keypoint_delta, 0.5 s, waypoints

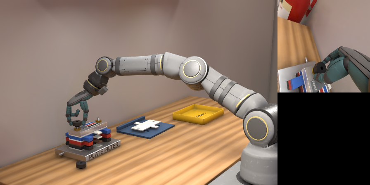R -211 418 1405, 0 100 0, -100 0 0, 17, tips 13 19 105, 13 60 106, 5 36 62. Base. Camera 1337, 0 22 98, 100 0 0

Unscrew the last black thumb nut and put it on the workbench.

R500500500484500501516500500t501512497i502488497m500500495 B500500500
